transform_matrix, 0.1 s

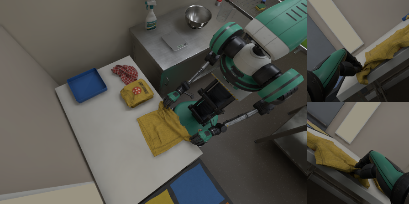R 447 -136 853, 68 13 -72, 70 13 70, 0, tips 12 42 124, 21 51 126, 1 51 126, -13 47 122, -28 49 109. L 445 161 851, 69 -12 -71, -70 12 -70, 0, tips 11 -43 124, 21 -48 125, 2 -51 126, -12 -47 122, -27 -49 110. Base. Camera 839 167 1916, -28 -34 -90, -84 55 5
right matrix: -0.188 0.705 0.684 0.447 0.982 0.135 0.131 -0.136 0.000 0.697 -0.717 0.853; gripper: 0.000; thumb: 0.012 0.042 0.124; index: 0.021 0.051 0.126; middle: 0.001 0.051 0.126; ring: -0.013 0.047 0.122; little: -0.028 0.049 0.109
left matrix: -0.167 -0.704 0.690 0.445 -0.986 0.119 -0.118 0.161 0.001 -0.700 -0.714 0.851; gripper: 0.000; thumb: 0.011 -0.043 0.124; index: 0.021 -0.048 0.125; middle: 0.002 -0.051 0.126; ring: -0.012 -0.047 0.122; little: -0.027 -0.049 0.110
base: 0.000 0.000 0.000

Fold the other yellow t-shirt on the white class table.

right matrix: -0.187 0.693 0.696 0.442 0.982 0.132 0.133 -0.137 0.001 0.709 -0.706 0.850; thumb: 0.019 0.075 0.107; index: 0.019 0.029 0.116; middle: 0.004 0.040 0.120; ring: -0.013 0.048 0.122
left matrix: -0.167 -0.692 0.702 0.440 -0.986 0.117 -0.119 0.161 0.000 -0.712 -0.702 0.847; thumb: 0.019 -0.076 0.107; index: 0.019 -0.030 0.116; middle: 0.005 -0.040 0.120; little: -0.028 -0.049 0.110
